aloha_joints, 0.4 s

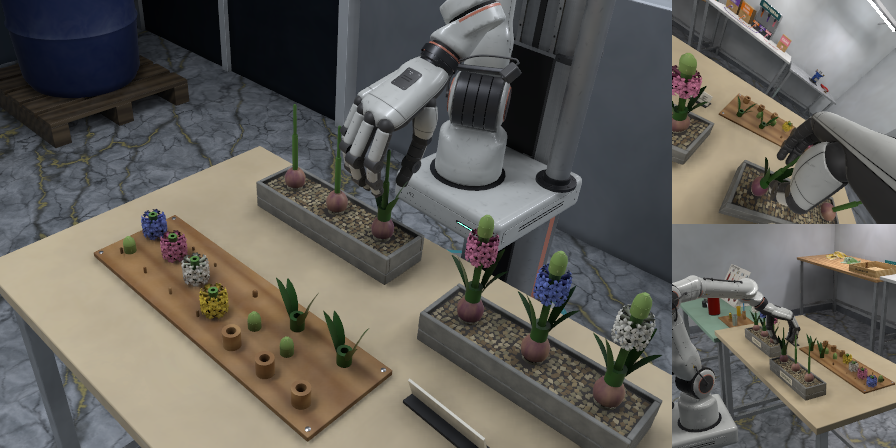R joints -30 -23 127 -49 52 40, 489 156 165, 11 -2 -99, 99 -10 11, 38, tips 22 37 176, 30 97 178, 6 97 178, -18 97 173, -39 100 155. Torso joints 339. Base. Camera 1207 818 764, -55 -60 -58, -75 66 3
[-0.518, -0.398, 2.213, -0.848, 0.899, 0.701, 0.28, 0.022, 0.037, 0.176, 0.030, 0.097, 0.178, 0.006, 0.097, 0.178, -0.018, 0.097, 0.173, -0.039, 0.100, 0.155, 0.339, 0.000, 0.000, 0.000]

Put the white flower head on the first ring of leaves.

[-0.412, -0.389, 2.093, -0.730, 0.951, 0.469, 0.41, 0.022, 0.028, 0.176, 0.030, 0.105, 0.178, 0.006, 0.106, 0.178, -0.018, 0.106, 0.173, -0.039, 0.109, 0.155, 0.339, 0.000, 0.000, 0.000]
